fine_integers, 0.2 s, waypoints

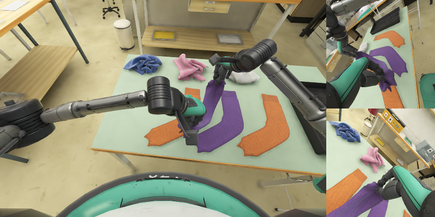R 504 -225 955, 0 0 -100, 100 5 0, 0, tips 16 36 124, 21 49 125, 8 50 125, -12 47 122, -28 49 109. L 301 -90 952, -1 1 -100, -46 89 1, 0, tips 17 -44 125, 23 -56 126, 9 -53 127, -12 -47 121, -27 -49 110. Base. Head 0 54. Camera 93 0 1370, 54 0 -84, 0 -100 0
50431,-22517,95463,-21654,-22729,1,0,1557,3635,12431,2087,4899,12522,819,4998,12509,-1244,4663,12202,-2756,4926,10929,30071,-9006,95217,7471,-30457,-157,0,1700,-4421,12521,2283,-5636,12581,859,-5261,12669,-1243,-4714,12103,-2717,-4931,10952,0,0,0,1,9493

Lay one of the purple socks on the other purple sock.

49751,-26657,95407,-21643,-22719,38,0,2022,7639,10243,1863,2694,11410,506,3912,11860,-1244,4657,12202,-2793,4978,10925,29384,-13130,95224,7465,-30484,-98,0,2078,-8574,10154,1921,-3402,11545,478,-3811,11913,-1240,-4771,12190,-2709,-4928,10952,21,5,0,1,9490
